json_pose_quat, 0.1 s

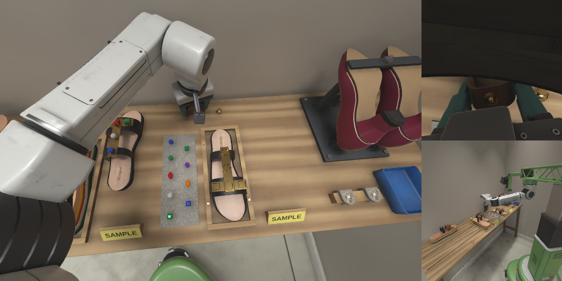R 683 465 25, 10 19 -98, 88 -47 0, 62. Base. Head 40 66. Camera 488 233 436, 31 26 -91, 64 -77 0
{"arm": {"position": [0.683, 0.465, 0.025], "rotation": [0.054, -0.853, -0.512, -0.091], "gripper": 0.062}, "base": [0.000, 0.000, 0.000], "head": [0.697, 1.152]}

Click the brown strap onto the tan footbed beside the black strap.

{"arm": {"position": [0.682, 0.465, 0.031], "gripper": 0.053}}
